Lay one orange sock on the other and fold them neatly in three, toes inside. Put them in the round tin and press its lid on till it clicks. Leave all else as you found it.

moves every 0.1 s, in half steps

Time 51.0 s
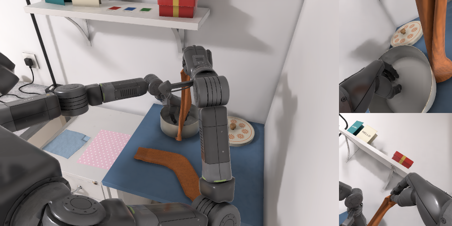C537 R513582418491562578493422562000t514540625i520551626m506550626r487547622l473549610e526637326 L510667458501600500406501467019t516469624i521435625m504434625r487433621l473431609e417612415

R497482494 Li500497501
R497482494 Lt499503501
R497484494 Lt499504501
R497482492
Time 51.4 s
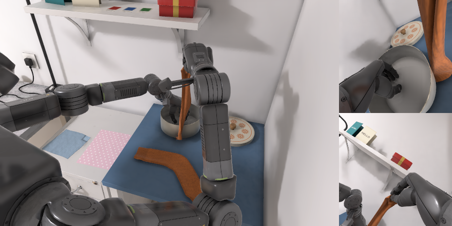C537 R513580418491562578493422562000t514539625i520551626m506550626r487547622l473549610e527635326 L510666458501600500406501467019t516469624i521435625m504434625r487433621l473431609e418611415

R497482492e499496508 Lt498505501
R497482492e499496508 Lt498506501
R497482494e501494506 Lt498507501
R497480494e504490502
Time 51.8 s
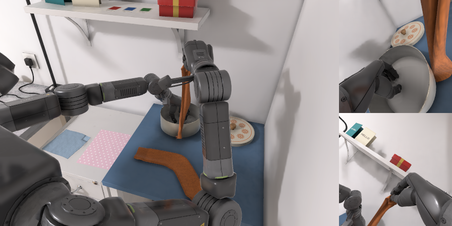C537 R513577416490562578493422562000t514539625i520551626m506550626r487547622l473549610e527634328 L510666458501600500406501467019t516469624i521435625m504434625r487433621l473431609e418611415

R498498500e498504500 L498498498500500500500t498508502
Re498508498 Lt498508502i501496501
L496508498t498508502
Lt499506501
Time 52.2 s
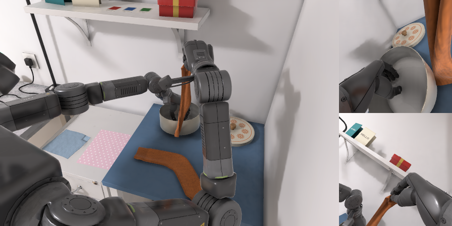C537 R513578417490562578493422562000t514539625i520551626m506550626r487547622l473549610e527634328 L511664458501600500406501466024t514473625i521434626m504434625r487433621l473431609e418610415

hold
R496496498
Lt500505500i500498500
hold
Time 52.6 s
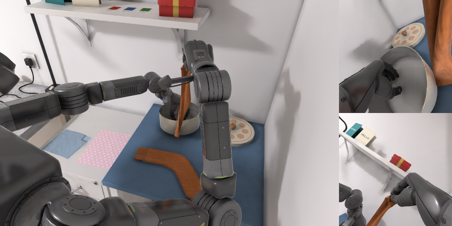C537 R513578417491562578493422562000t514539625i520551626m506550626r487547622l473549610e527634328 L511664458501600500406501466025t514474625i522433626m504434625r487433621l473431609e418610415

Li499498500
Lt501503501
Lt501502501
Lt501501501i500500501
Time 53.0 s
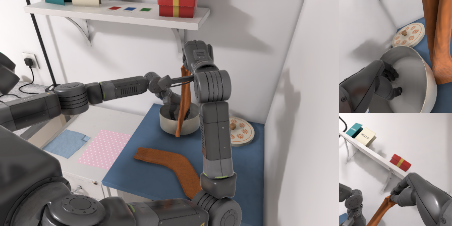C537 R513578417491562578493422562000t514539625i520551626m506550626r487547622l473549610e527634328 L511664458501600500406501467028t514476625i521432625m504434625r487433621l473431609e418610415

Lt501500501
Lt501501500m500499500r500499500l500499500
R498510500 L494508497t501503500i500497500m500497500r500497500l500497500
R496530502 L494504497t502503500i500497499
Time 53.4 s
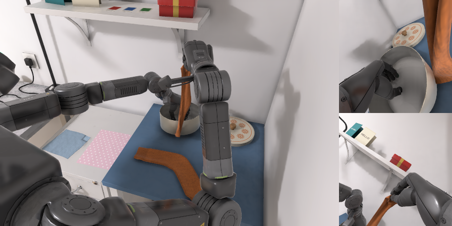C537 R513579417490562578493422562000t514540625i520551626m506550626r487547622l473549610e527635327 L511664458501600500406501466028t514475625i521432626m504433625r487432621l473431609e418610416

R498548502 Lt502504500i500497499
R498554502500502500500 L496502496
R501558492496502498500 Li500498500
R506562475492500499500 Li500501500
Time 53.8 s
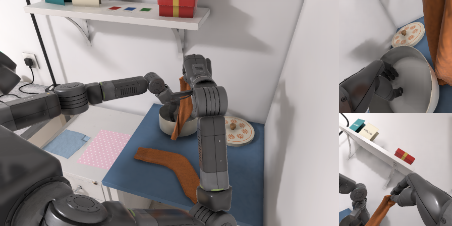C537 R513590417491563578493422562000t514540625i520551626m506550626r487547622l473549610e524642322 L510665458501600500406501467033t516478625i521429625m504431626r487430621l473429609e417611416

R512564453488500499500 Lt500499500
R518562438486500497500 Lt499498500
R523558428482502498500 L495480494t499497500
R527560423478504498500 L495454490
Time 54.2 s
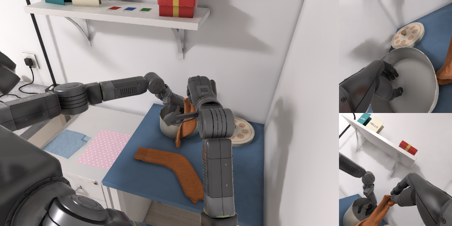C537 R517603405493570571493428569000t514540625i520551626m506550626r487547622l473549610e525647306 L510664457501600500406501467031t515477625i521430625m504431626r487430621l473429609e417610416

R529562421476504498500e500506412 L495430486
R531564421476504496500e494504414 L494422482
R531570425474504496500 L492426479500492500500
R532576431470504497500 L487434473500482500500
